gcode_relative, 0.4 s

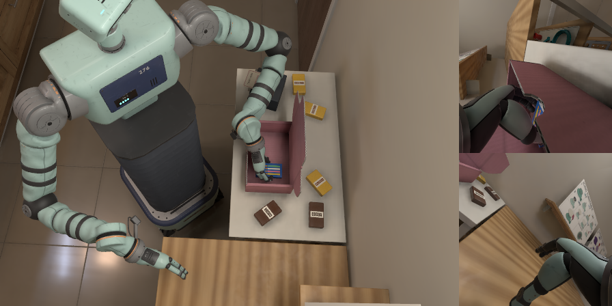R 502 -202 130, 33 6 -94, 80 51 32, 81, tips 13 -10 103, 18 89 104, 3 90 105. L 414 241 25, 30 44 -85, -79 61 4, 44, tips 13 -11 104, 18 -68 105, 3 -66 105. Base. Camera 688 -136 1250, -30 23 -92, 60 80 1

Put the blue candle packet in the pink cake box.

T2 G91 G1 X0.2 Y-0.4 Z9.9 A0.0 B0.0 C-0.5 S48.5
T2 M100 (thumb) -0.2 12.1 0.9
T2 M100 (index) 0.5 -9.5 0.7
T2 M100 (middle) -0.5 -4.0 0.1
